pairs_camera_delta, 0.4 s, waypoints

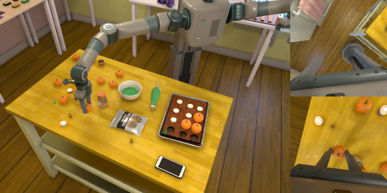R -342 65 1359, -2 71 71, 19 -69 70, 55. L 830 -328 1417, -2 71 71, -95 21 -24, 128. Base. Camera 1075, 2 -71 -71

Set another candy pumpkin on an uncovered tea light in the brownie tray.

R: position x=+143 y=-19 z=-66 rotation rx=+0.1 ry=+0.0 rz=+0.0 grip=-2 | L: position x=+0 y=+0 z=+0 rotation rx=+0.0 ry=+0.0 rz=+0.0 | base forward=+0 left=+0 turn_left=+0.0
